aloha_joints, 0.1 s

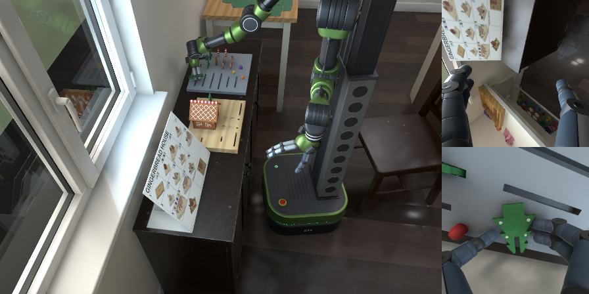R joints 12 32 33 -43 -56 -91, 607 -390 822, 0 4 -100, -20 98 3, 50, tips 0 -34 131, 12 33 132, -12 33 132. L joints 71 -24 137 0 -105 -71, 250 448 1058, 68 10 -73, -74 9 -67, 126, tips 0 75 145, 12 -74 147, -12 -74 147. Torso joints 786. Base. Camera 468 1298 2161, 1 -65 -76, -100 4 -5
[1.241, -0.419, 2.391, 0.002, -1.835, -1.240, 1.00, 0.000, 0.075, 0.145, 0.012, -0.074, 0.147, -0.012, -0.074, 0.147, 0.207, 0.552, 0.578, -0.749, -0.974, -1.590, 0.39, 0.000, -0.034, 0.131, 0.012, 0.033, 0.132, -0.012, 0.033, 0.132, 0.786, 0.000, 0.000, 0.000]

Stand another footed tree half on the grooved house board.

[1.240, -0.419, 2.391, 0.001, -1.835, -1.239, 1.00, 0.000, 0.075, 0.145, 0.012, -0.074, 0.147, -0.012, -0.074, 0.147, 0.206, 0.558, 0.562, -0.754, -0.966, -1.581, 0.40, 0.000, -0.035, 0.131, 0.012, 0.033, 0.132, -0.012, 0.033, 0.132, 0.786, 0.000, 0.000, 0.000]
